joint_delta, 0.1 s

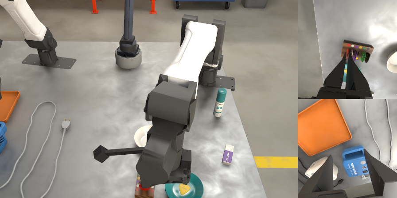R joints 1 25 75 81 90 2, 398 -294 116, -1 0 -100, 2 100 0, 75. L joints 10 54 43 83 90 105, 543 173 51, 1 -1 -100, -100 -9 -1, 7. Camera 893 245 618, -74 -14 -66, -19 98 1

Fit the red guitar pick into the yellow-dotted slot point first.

L500500516484500500500
